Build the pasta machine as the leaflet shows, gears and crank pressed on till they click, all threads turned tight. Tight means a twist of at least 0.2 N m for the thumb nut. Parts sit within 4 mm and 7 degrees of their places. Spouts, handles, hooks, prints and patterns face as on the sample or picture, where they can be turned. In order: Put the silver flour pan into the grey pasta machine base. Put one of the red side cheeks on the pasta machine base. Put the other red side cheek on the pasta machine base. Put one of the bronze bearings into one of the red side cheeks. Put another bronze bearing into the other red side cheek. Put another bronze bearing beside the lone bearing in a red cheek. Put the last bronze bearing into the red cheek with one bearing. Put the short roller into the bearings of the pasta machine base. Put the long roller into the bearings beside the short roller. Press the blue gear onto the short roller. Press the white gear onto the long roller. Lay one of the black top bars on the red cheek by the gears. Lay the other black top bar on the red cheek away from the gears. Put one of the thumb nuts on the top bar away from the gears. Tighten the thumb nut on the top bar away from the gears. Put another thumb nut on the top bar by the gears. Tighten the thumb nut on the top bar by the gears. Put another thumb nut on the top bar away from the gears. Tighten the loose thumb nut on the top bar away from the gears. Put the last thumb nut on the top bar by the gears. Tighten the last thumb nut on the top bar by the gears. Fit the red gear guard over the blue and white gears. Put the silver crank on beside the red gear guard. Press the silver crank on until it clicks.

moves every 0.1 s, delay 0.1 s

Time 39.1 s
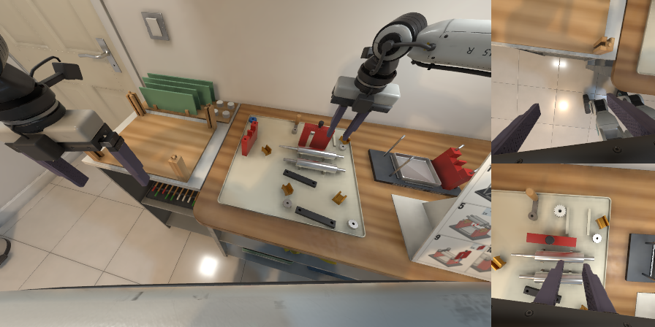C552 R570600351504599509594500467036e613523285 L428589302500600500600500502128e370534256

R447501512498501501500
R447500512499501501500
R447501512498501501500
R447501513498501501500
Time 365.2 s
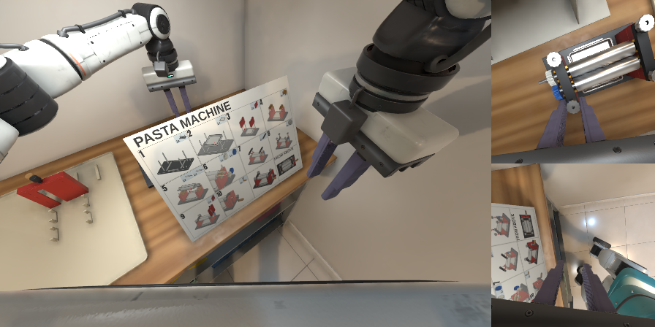C552 R536573291500600500533500406037e610504279 L449601372500600500404500471025e421536302

L500499501500542500500
L500499501500521500500
hold
hold
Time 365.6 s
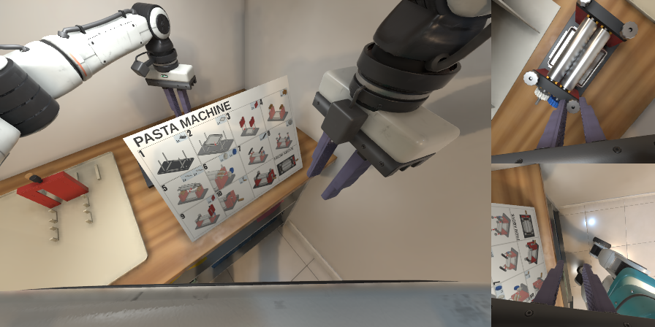C552 R536573291500600500533500406037e610504279 L449601372500600500402500520025e422536302

L500499500500499500510
hold
hold
hold
L500500500500496500500
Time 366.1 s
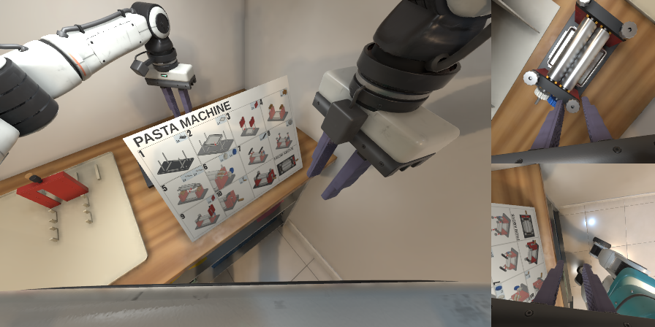C552 R536573291500600500533500406037e610504279 L449600372500600500402500519035e421536302

L501500500500477500500
L501501500500457500500e501498500
L500501500500448500500
L499500500500446500500
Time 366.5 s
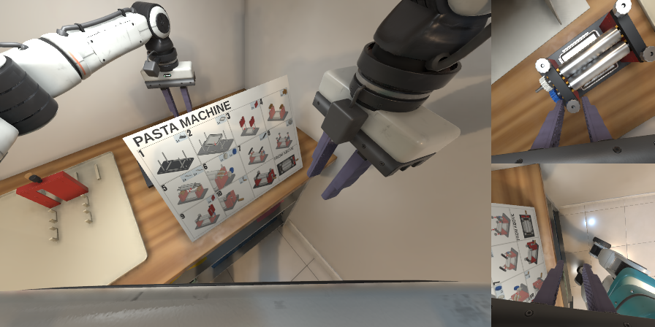C552 R536573291500600500533500406037e610504279 L449600372500600500403500475035e422536302

L500499500500445500500
L500500500500445500500e501497501
L500500500500446500500
L500500500500446500500
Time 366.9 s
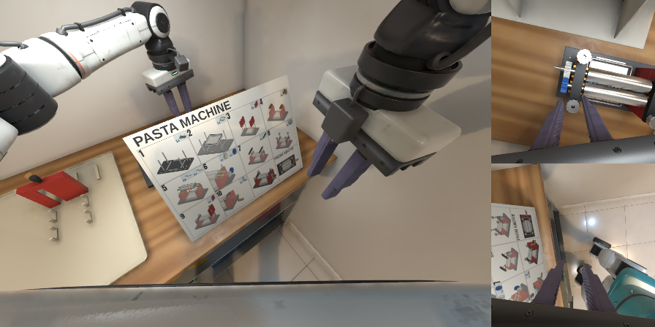C552 R536573291500600500533500406037e610504279 L449600372500600500444500417035e422536302

L500500500500445500500
L500500500500445500500
L500500499500446500500e500498501
L500500499500446500500
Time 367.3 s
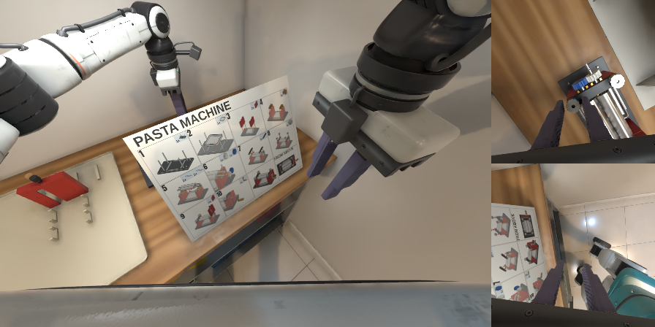C552 R536573291500600500533500406037e610504279 L449600372500600500523500403035e422536302

L500500500500446500500
L500500500500446500500
L500500500500445500500e502498502
L500500500500445500500
